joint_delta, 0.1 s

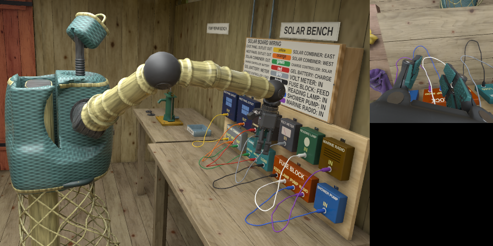R joints 154 55 18 91 125 83 37, 690 -564 294, -9 4 -100, 43 90 0, 54. Torso joints 654. Base. Camera -95 -1675 726, 36 90 -26, 93 -36 5

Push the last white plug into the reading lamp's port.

R503507505507490508457500 B500500500
